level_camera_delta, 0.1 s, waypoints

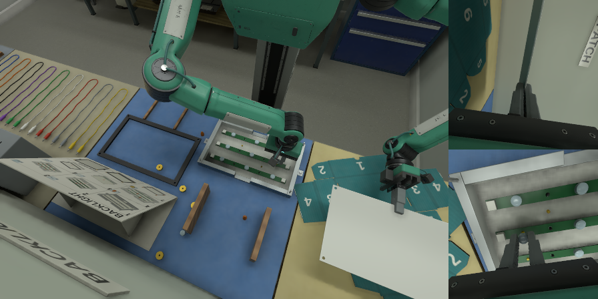R 175 747 374, 0 100 0, -93 0 38, 16. L 469 653 165, -37 0 -93, 1 -100 0, 1. Base. Camera 1549, -3 87 49, 100 3 0

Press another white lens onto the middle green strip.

R500507499500499500485 L500499500499500500499 B500500500
